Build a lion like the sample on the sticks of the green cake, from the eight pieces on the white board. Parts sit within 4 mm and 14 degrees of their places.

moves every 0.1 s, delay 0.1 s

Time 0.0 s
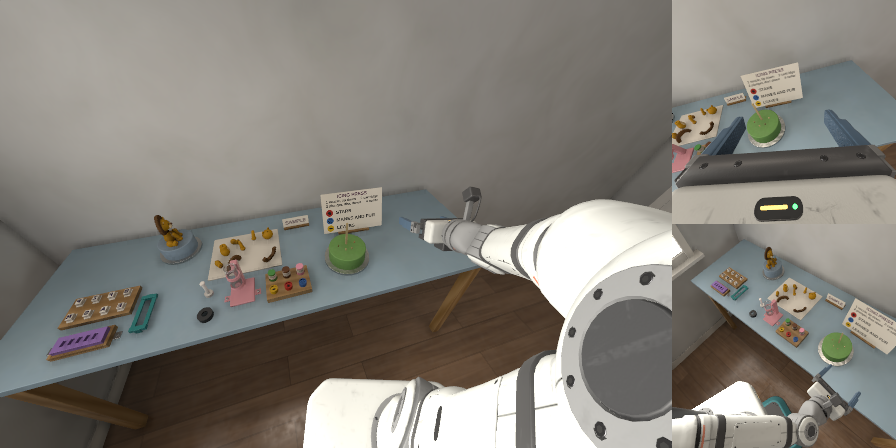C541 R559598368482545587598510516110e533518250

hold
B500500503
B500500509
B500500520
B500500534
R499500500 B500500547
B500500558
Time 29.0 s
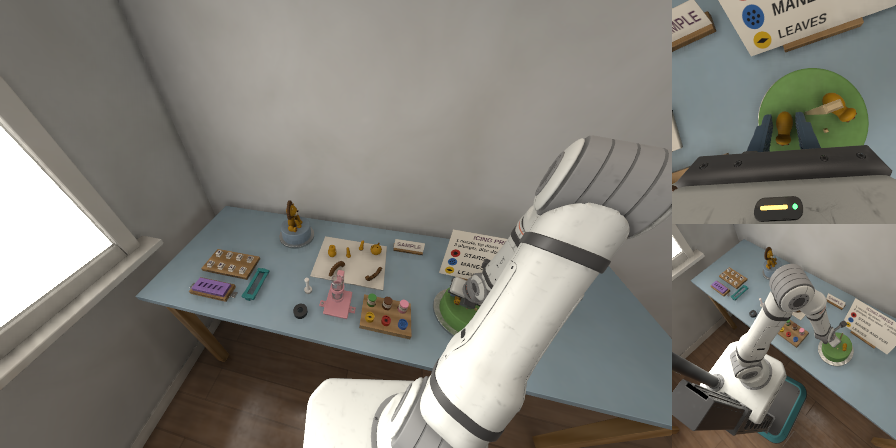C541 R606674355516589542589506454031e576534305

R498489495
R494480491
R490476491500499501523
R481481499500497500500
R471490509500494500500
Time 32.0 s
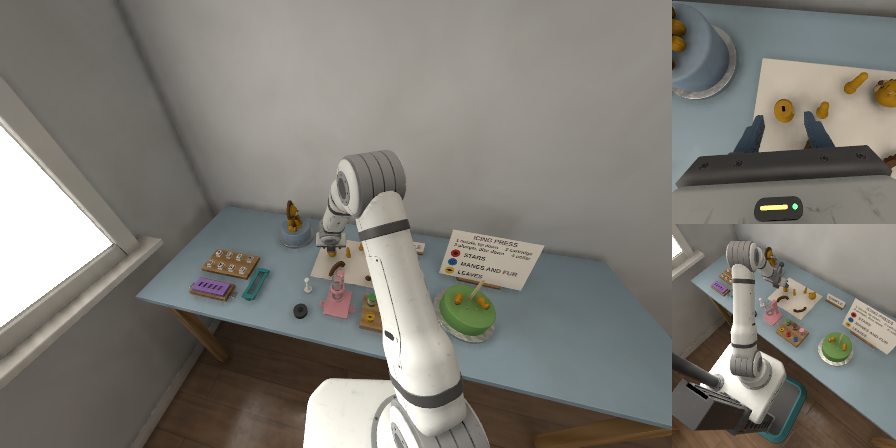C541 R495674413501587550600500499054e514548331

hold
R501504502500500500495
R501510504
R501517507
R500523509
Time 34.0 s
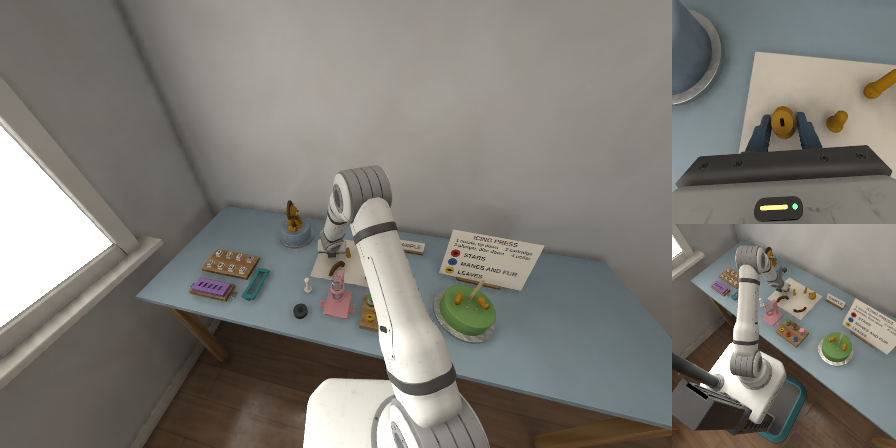C541 R496688418500586550600500499033e512560340

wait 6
R500494500
R500487500
R504477498
R510469495500502500500
R522468488500507500500
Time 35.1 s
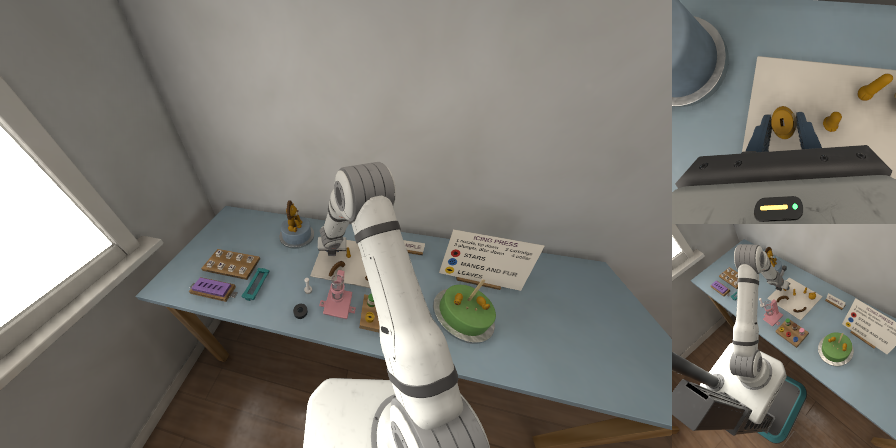C541 R497681417500586550600500499033e515553335

R534474481500512500500
R542480477500518500500
R546483476500523500500
R547484475500525499500
R548485474500526499500
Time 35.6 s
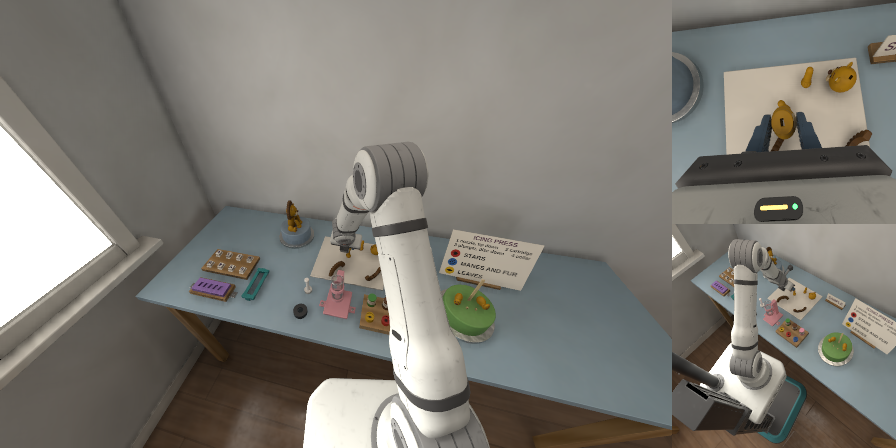C541 R517668407515586548595501469034e523541325

R548485473500526500500
R548485473500526500500
R547485473499526499500
R547485473499526499500
R547485473500526500500
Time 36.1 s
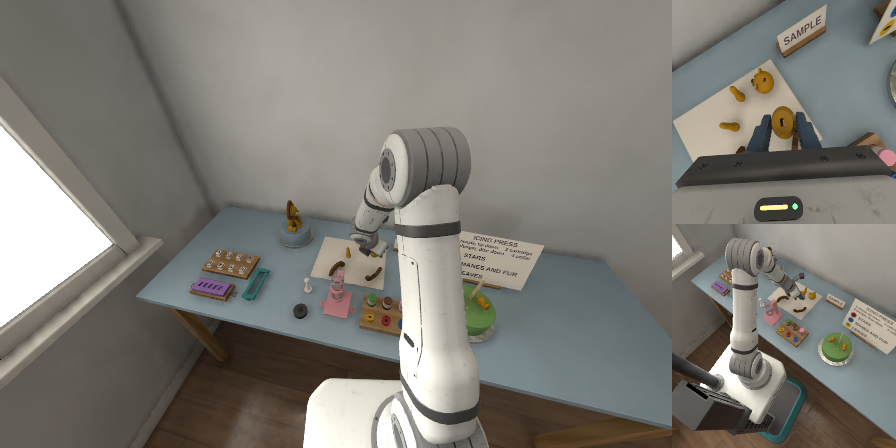C541 R543660392536586535570500428034e531533317

R547484473500526500500
R547485472500526499500
R546485473500526499500
R546484473500526500500
R546484472499526500500
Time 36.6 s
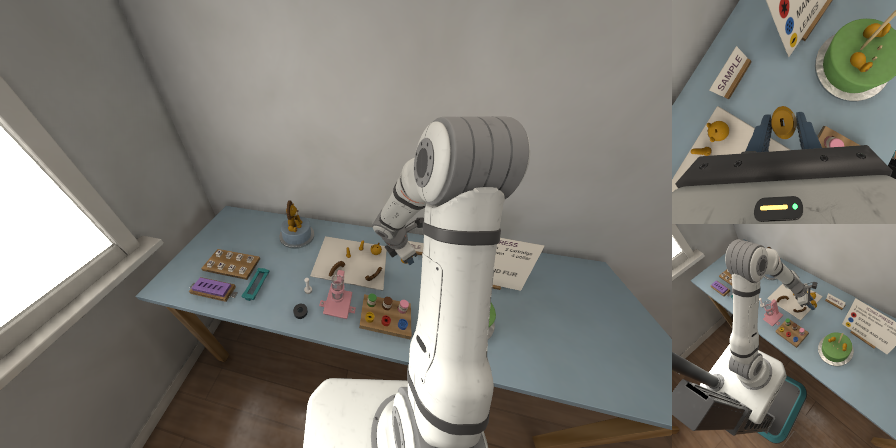C541 R566653379547586517533501406034e539529311

R545484472499525499500
R544485473499525499500
R545484473500523499500
R544485474500519499500
R539486477500513500500
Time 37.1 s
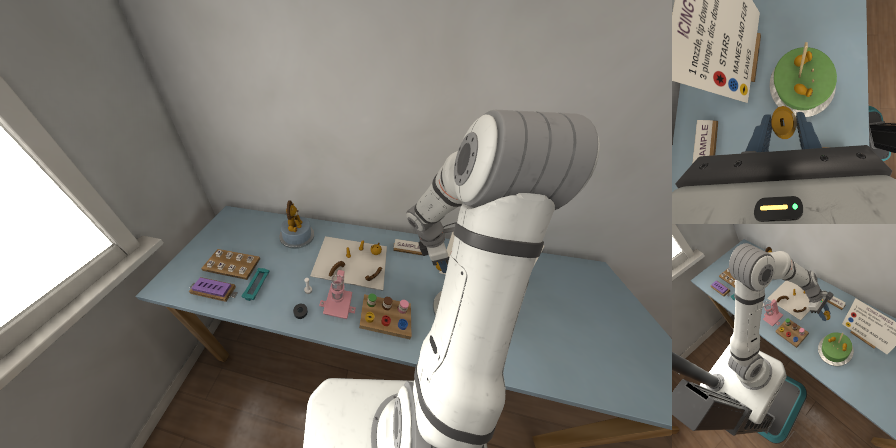C541 R593644363549587492484500401034e550526303

R533488482500506500500
R523491487499502499500
R514495492
R506498497
R502499499
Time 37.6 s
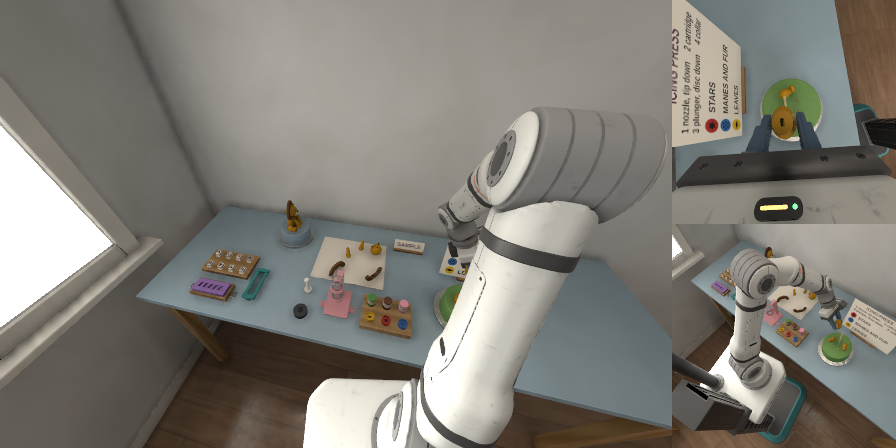C541 R607639355549586487475500403033e554525299

hold
hold
R505500498501500500500
R510500496501501500500
R515500495
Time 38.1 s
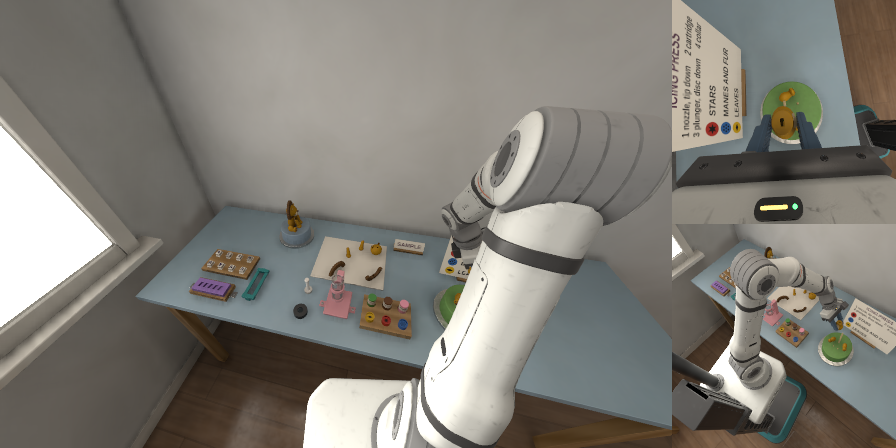C541 R609639354549586488474501403033e554525299

R518501495501501500500
R514503495501501500500
R509505496
R503507499
R501507500
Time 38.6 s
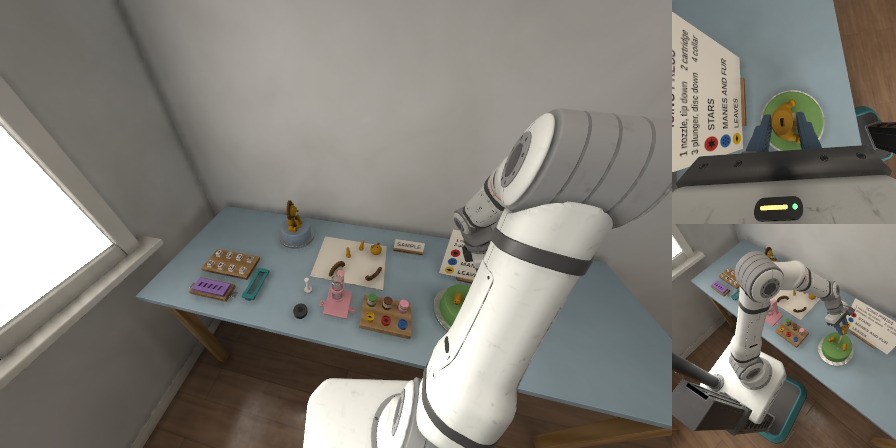C541 R615641352548587488473502404033e558526299

R500506500
R500504500
hold
R500500500
hold
hold
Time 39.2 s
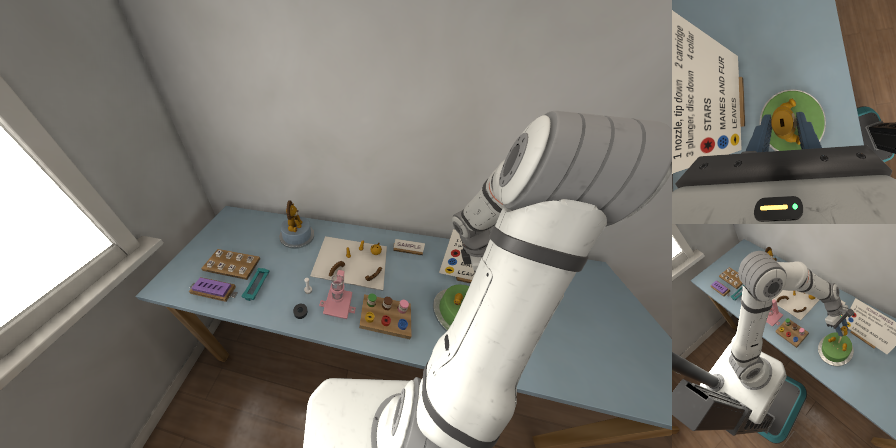C541 R615643352549587488473501404033e558526301

R500504500
R500508500
R500511500
R500514500
R500518500
R500522500
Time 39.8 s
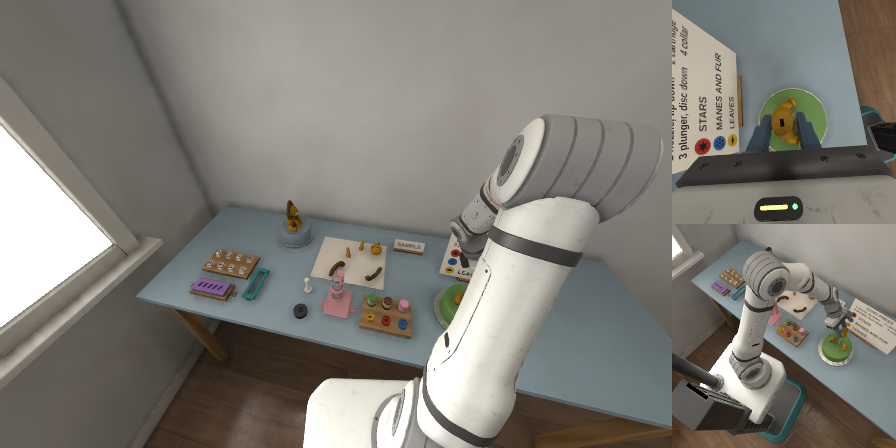C541 R615648352549587488473502404033e560528304

R500525500
R500527500
R500527500
R499526500
R499524500
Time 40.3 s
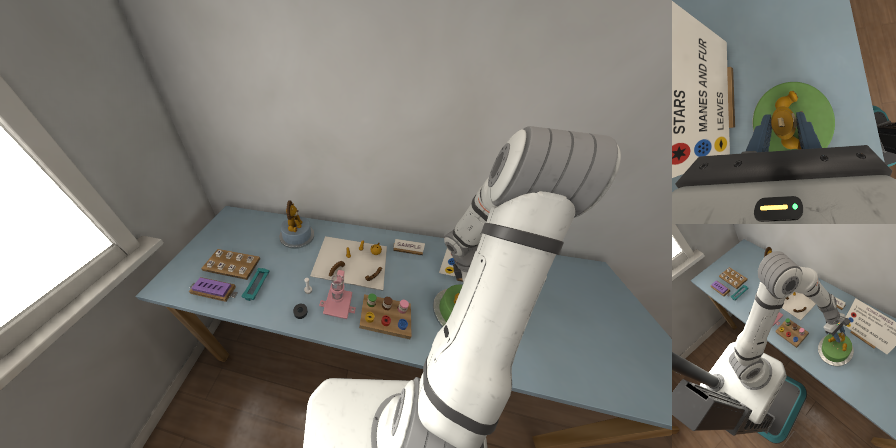C541 R615662352549586488473501404033e564534313

R500522500
R500516500
R500509499
hold
hold
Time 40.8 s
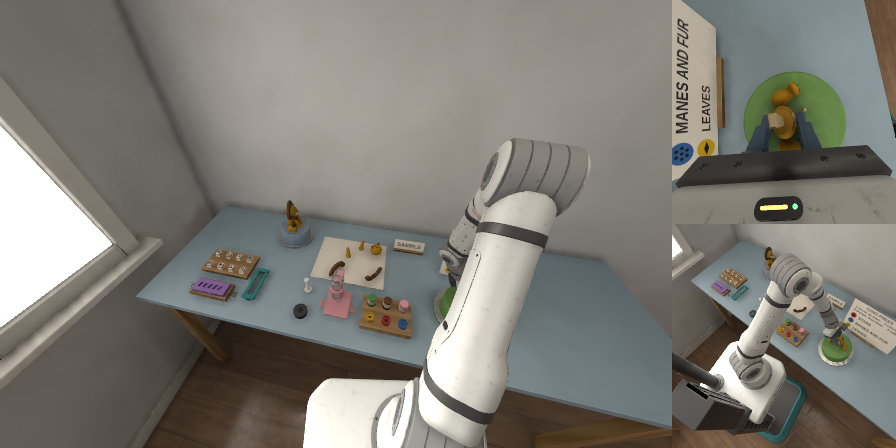C541 R615672352549586488473502404033e567540319

hold
R500500500500500500513
hold
hold
hold
hold
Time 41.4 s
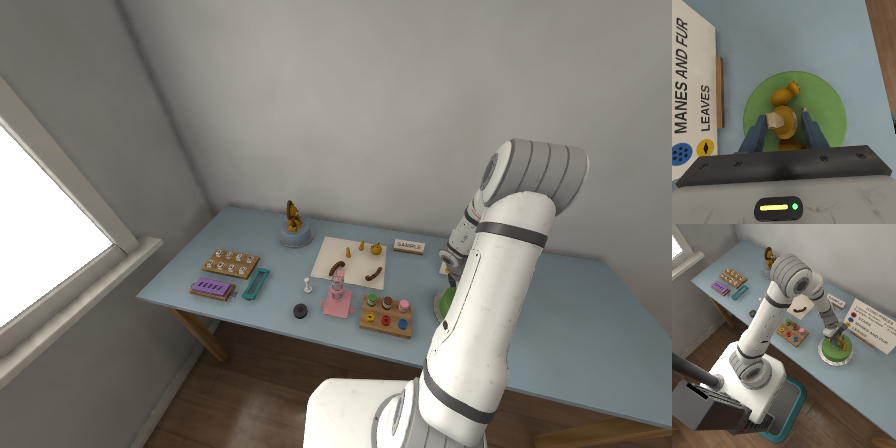C541 R615672352549586488473502404046e567540320

hold
R497495500
R494489501
R488481504
R481476508500500500484
R473481517500497500500
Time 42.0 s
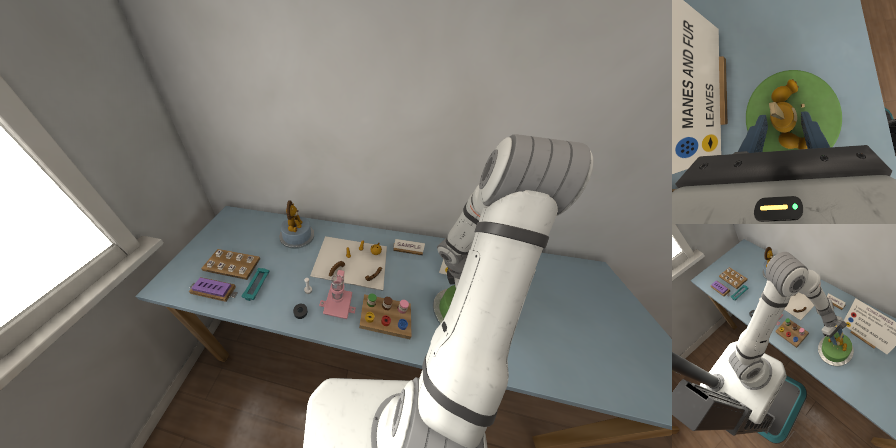C541 R611666354549586488473502404046e562535316

R467491525500493500500
R463500532500485501500
R461505536501478501500
R460506536501475501500
R459506536501474502500
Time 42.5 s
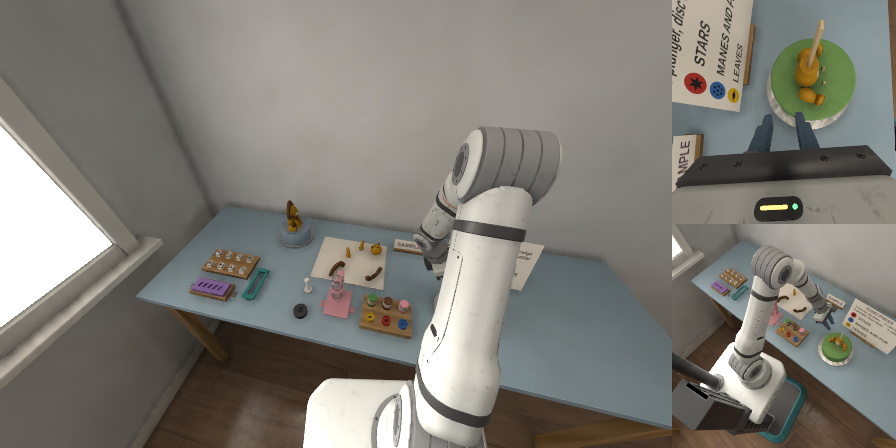C541 R592664369550587501499502400030e551535319

R459506537501473502500
R459506537501473502500
R459506537501474502500
R459506536501474502500
R458506536500473502500
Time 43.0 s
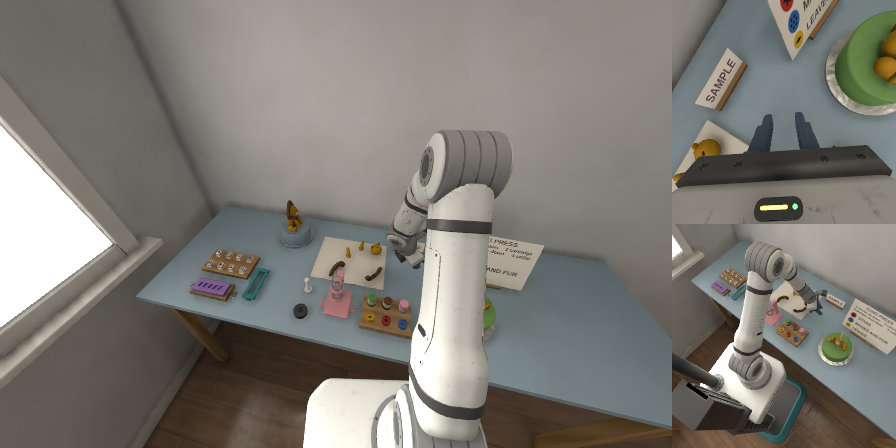C541 R571667387542588523543504410030e543537323

R458505536500473502500
R458506535500473502500
R458505535501474502500
R458505535500474502500
R458505535500475502500
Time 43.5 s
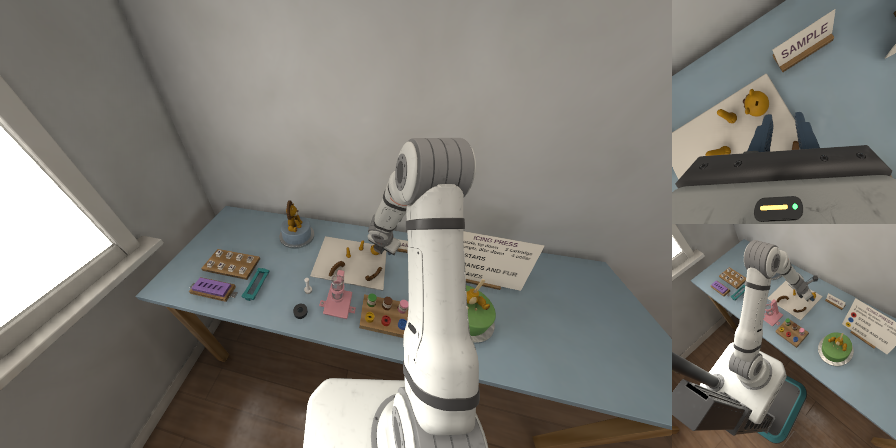C541 R546670408521589541583505445030e535544331

R463505531500481502500
R470504526500488501500
R480502518
R488501510501498501500
R494500504
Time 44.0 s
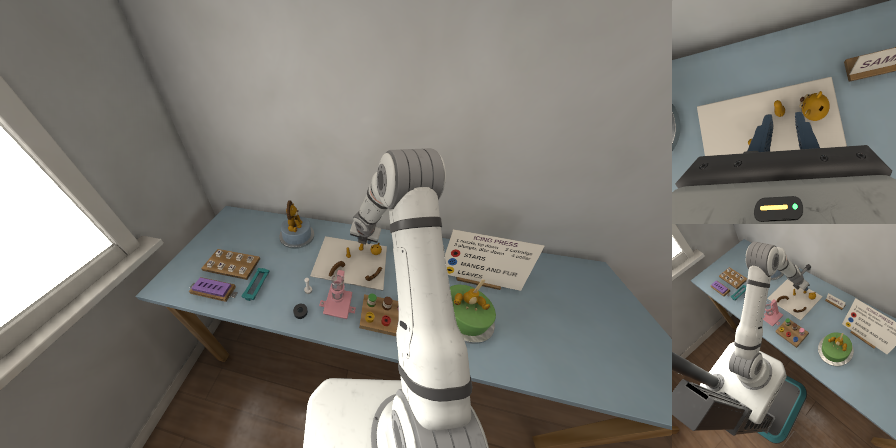C541 R529673422509589544594506468030e531550336

R499500501500500500500
hold
hold
hold
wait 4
R501502501500500500495
